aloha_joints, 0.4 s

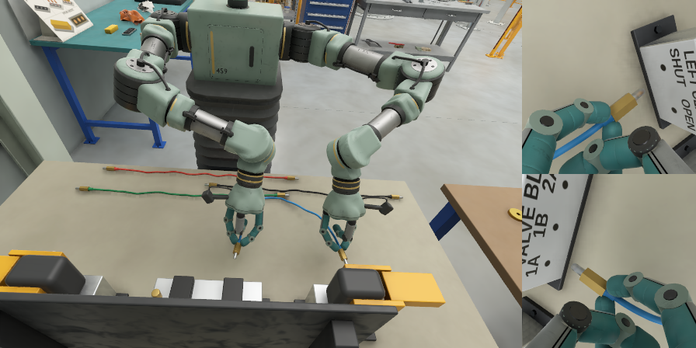R joints 91 -1 -108 79 -141 90 74, 595 52 934, 45 -11 -89, -87 19 -46, 16, tips 0 29 102, 9 1 144, -10 2 144. L joints 96 48 -114 101 -138 71 56, 598 303 936, 44 9 -89, 88 17 45, 16, tips 0 -28 103, 9 -2 144, -10 -3 145. Torso joints 409. Base. Camera 932 69 1484, -72 4 -69, -1 100 7
[1.668, 0.833, -1.995, 1.766, -2.411, 1.235, 0.985, 0.11, 0.000, -0.028, 0.103, 0.009, -0.002, 0.144, -0.010, -0.003, 0.145, 1.583, -0.020, -1.886, 1.381, -2.466, 1.572, 1.283, 0.12, 0.000, 0.029, 0.102, 0.009, 0.001, 0.144, -0.010, 0.002, 0.144, 0.409, 0.000, 0.000, 0.000]

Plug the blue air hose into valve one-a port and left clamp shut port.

[1.585, 0.815, -1.973, 1.622, -2.326, 1.072, 0.813, 0.00, 0.000, -0.028, 0.103, -0.004, -0.001, 0.137, 0.004, 0.000, 0.138, 1.499, -0.056, -1.877, 1.214, -2.449, 1.405, 1.114, 0.01, 0.000, 0.029, 0.102, -0.005, -0.001, 0.136, 0.004, 0.000, 0.137, 0.411, 0.000, 0.000, 0.000]
